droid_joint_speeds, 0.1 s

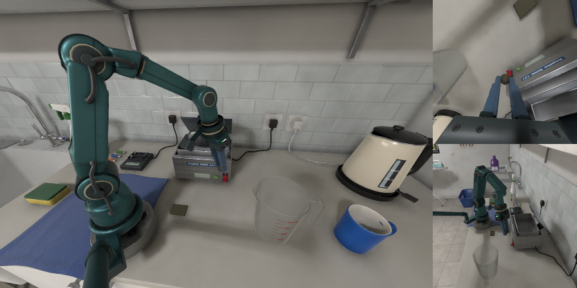R joints 3 10 109 1 48 -6, 294 -54 123, 23 0 -97, -4 100 -1, 17. Camera 56 -330 429, 53 67 -52, 78 -62 0

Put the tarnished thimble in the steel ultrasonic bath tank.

[-0.84, -0.21, -0.17, -0.22, 0.28, 0.83, 1.00]
